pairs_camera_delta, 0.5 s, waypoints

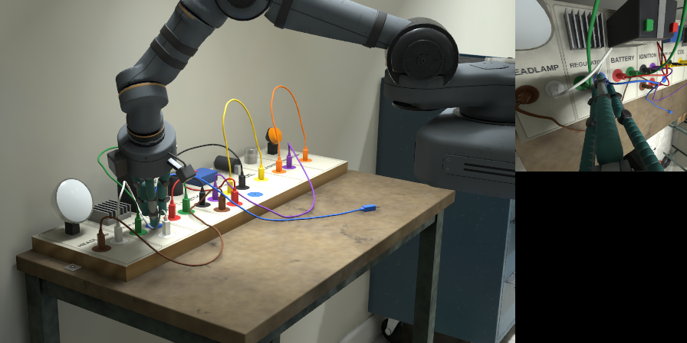R -195 77 1528, -2 71 71, -10 -70 70, 21. Base. Camera 585, 1 -96 -29

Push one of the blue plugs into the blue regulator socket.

position x=+0 y=-16 z=+4 rotation rx=-0.4 ry=-0.2 rz=+0.3 grip=+1
